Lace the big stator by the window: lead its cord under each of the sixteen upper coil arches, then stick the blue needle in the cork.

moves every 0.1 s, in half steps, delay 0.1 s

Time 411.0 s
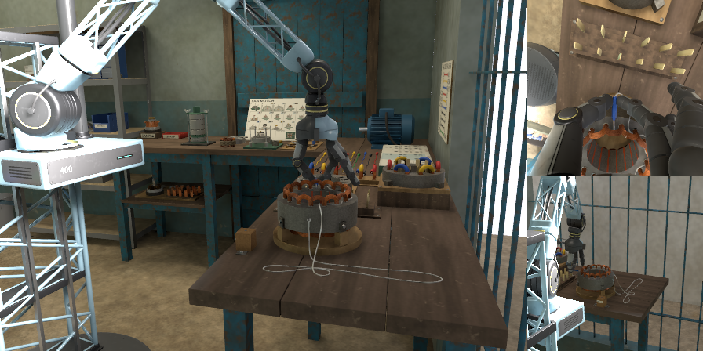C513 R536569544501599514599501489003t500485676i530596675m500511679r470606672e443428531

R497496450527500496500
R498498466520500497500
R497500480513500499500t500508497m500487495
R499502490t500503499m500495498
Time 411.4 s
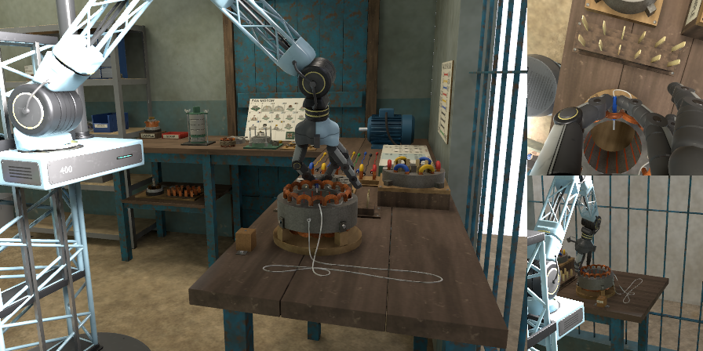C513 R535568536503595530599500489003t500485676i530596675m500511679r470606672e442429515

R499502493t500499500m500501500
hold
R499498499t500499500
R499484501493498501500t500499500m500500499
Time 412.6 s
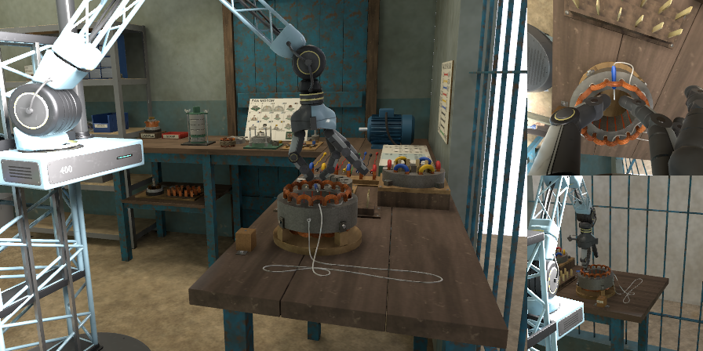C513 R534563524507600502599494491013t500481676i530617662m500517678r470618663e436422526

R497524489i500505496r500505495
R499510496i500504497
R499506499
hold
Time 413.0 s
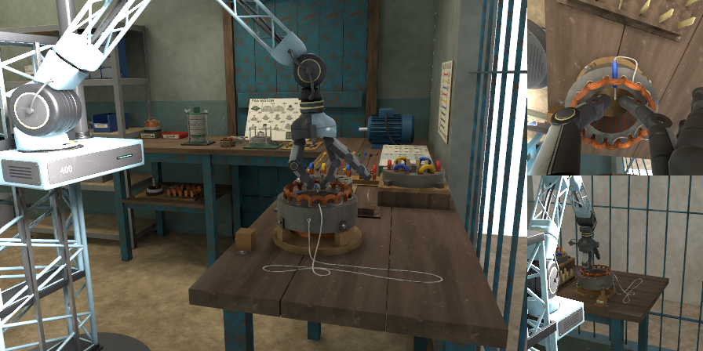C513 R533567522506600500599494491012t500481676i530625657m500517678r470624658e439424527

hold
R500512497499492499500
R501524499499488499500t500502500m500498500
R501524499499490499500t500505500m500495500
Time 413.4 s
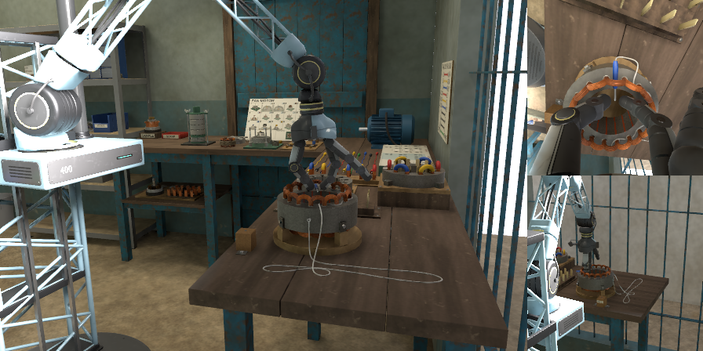C513 R533568522507600499600493494012t500481676i530625657m500517678r470624657e439424527

R500514497t500505500m500495500
Rt500505500m500495500
Rt500505500m500495500
Rt500505500m500495500
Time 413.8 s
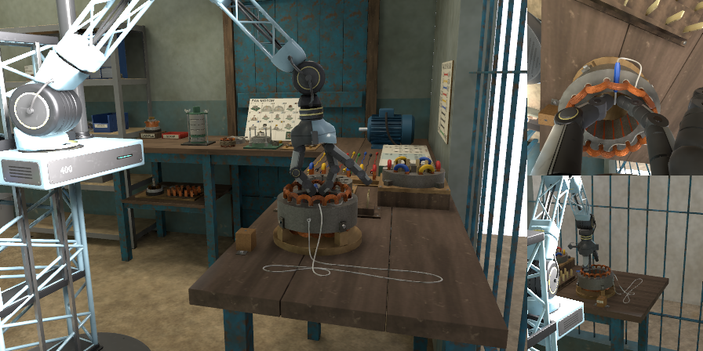C513 R534571522507600499600493497002t500486676i530625657m500512678r470624657e440425527

R499502496t500501499m500498499
R497500486500502500500t500503498i500498502m500493496r500498502
R496498476500504500500t500506497i500494505m500489494r500495505
R495496466500506500500t500507497i500491508m500488495r500493506
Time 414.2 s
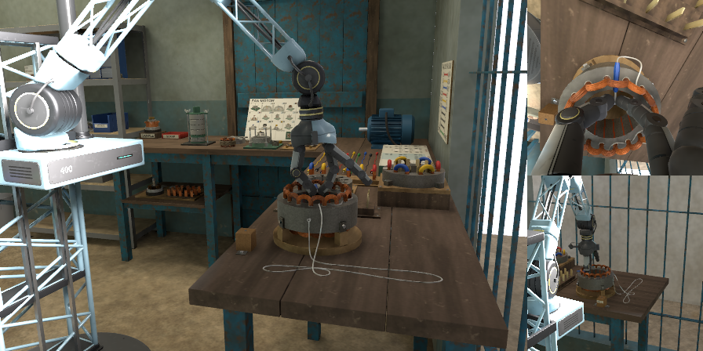C513 R533571521507600499600493496000t500487676i530624657m500510678r470624658e440425526

R495498463501506501500t500508497i500492507r500492506
R495500463501500501500i500492506r500492506
R496502467500492500500i500492506r500492506
R496500479501480499500t500507497i500493505r500492505
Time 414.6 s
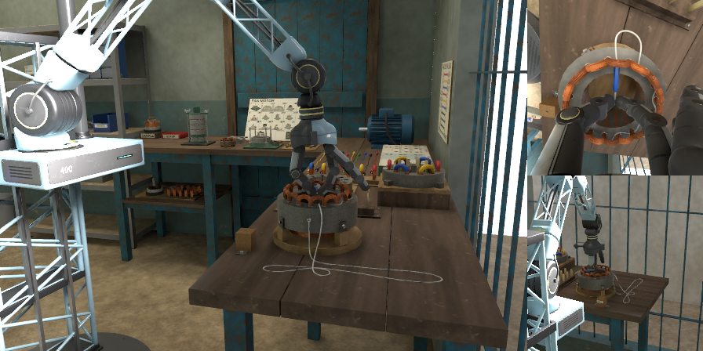C513 R533570513507600499600493495000t500488676i530613667m500510678r470615665e440425523

R499500490500468500500r500492505
R500502494500462500500r500492505
R499504499500464500500r500492505
R499502499500472500500i500501499r500492505
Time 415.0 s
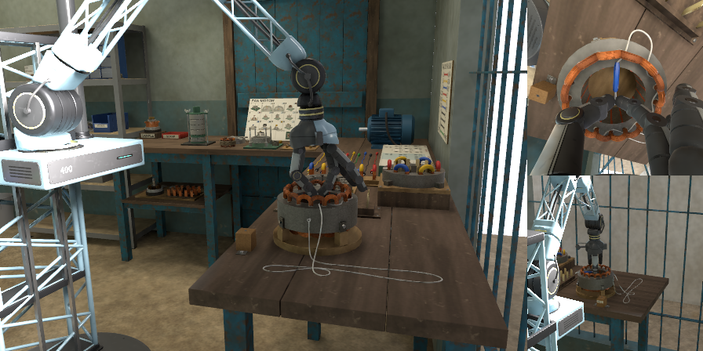C513 R532570512507600501598493518000t500488676i530606671m500510678r470605671e439425518

R499502496500482500500
R500502497500490500500
hold
hold
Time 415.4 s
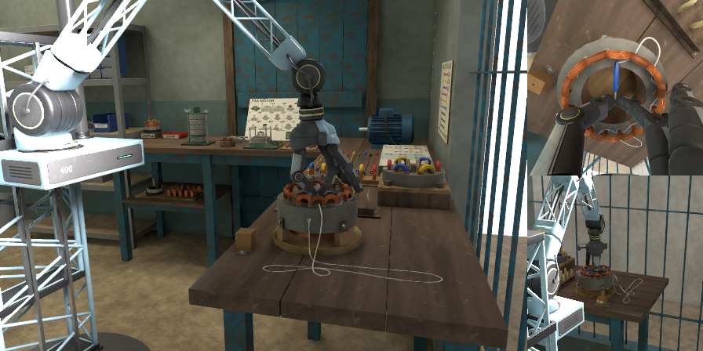C513 R532570512507600501595493530000t500488676i530603673m500510678r470599675e438425515

hold
R496500513499502499500
R488498528496504499500
R485496542487502496500
R484496544480500494500
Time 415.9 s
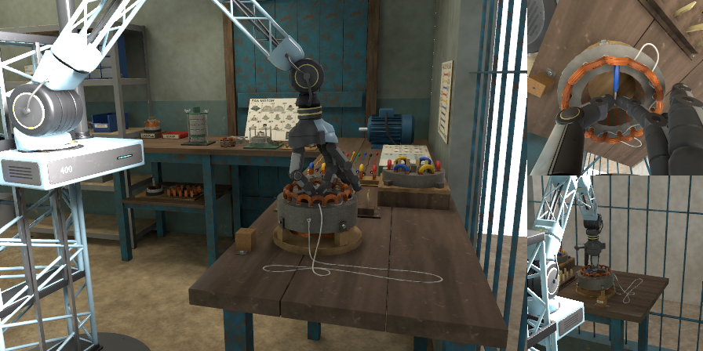C513 R531569515508600500595493529000t500488676i530603674m500510678r470598675e438424518

R487494544480500494500
R488494537480500494500
R491498522485500496500
R494498514492500497500t500505498i500504498m500492497
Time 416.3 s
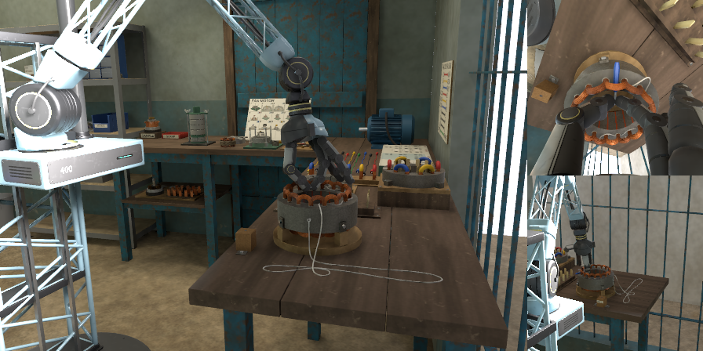C513 R529568523512598486595493530000t500488676i530603674m500510678r470598675e435420533

Rt500502499i500502499m500497499
R497502503499500501500t500499500i500499500m500501500
Ri500498501
R500500500t500499500
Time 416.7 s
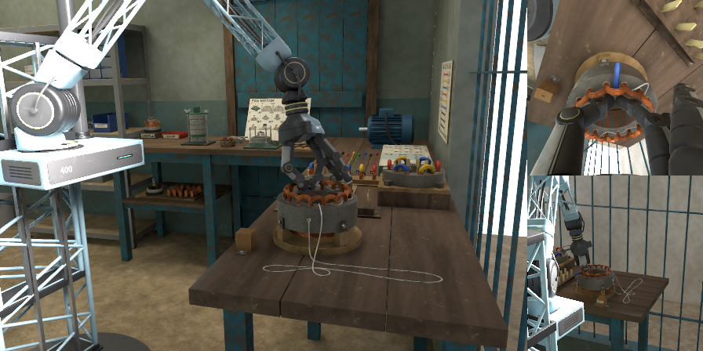C513 R528568525513597482595493530000t500487676i530604673m500511678r470598675e434420538

R502486493506498500500t500498500m500501500
R500470494511498503500i500503498r500503498
R494464508514500506500t500495500i500511493m500505500r500513492
R491470528515500510500t500492500i500514491m500508500r500519488
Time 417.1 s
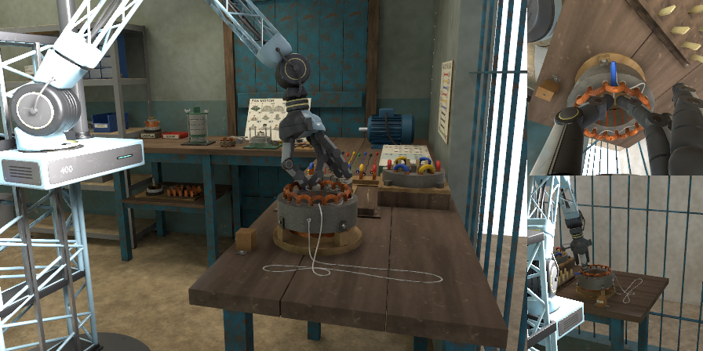C513 R528565525512598485595493531002t500486676i530603673m500511678r470599675e432418535

R488484545514500514500t500493500i500512491r500519487
R485502551514502517500i500507494r500514489
R485524542513502513500i500505496r500509493
R491536528513500507500
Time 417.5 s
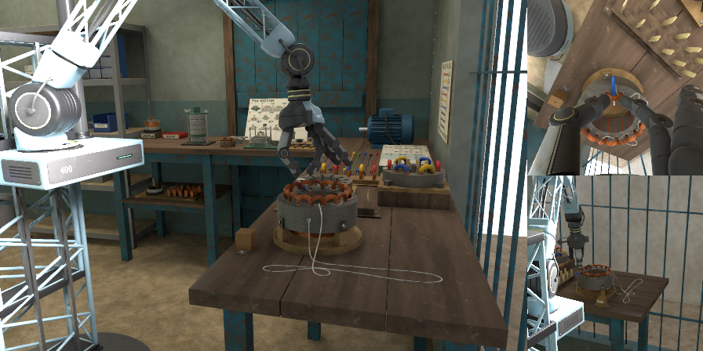C513 R525561536502600496596500529017t500479676i530613667m500519678r470620661e433419532

R494534511i500506495
R499522501i500505496r500501499
Ri500505496
R500504497
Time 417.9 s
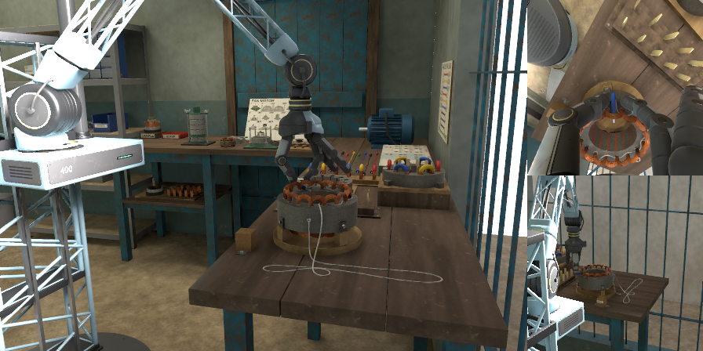C513 R524567538500600500596500530018t500478676i530616664m500519678r470624658e435421530

Ri500505496
Ri500505495
R499502499
R496512496501494499500i500504496
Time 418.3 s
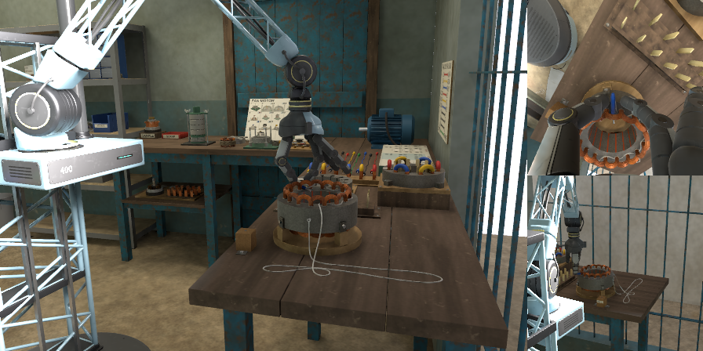C513 R524567538500600500596500529018t500478676i530621660m500519678r470624657e436421530

R493524493500488500500t500502500i500504496m500498500
R494524494500490500500t500505500m500494500
R497516497i500504496
Rt500505500m500494500
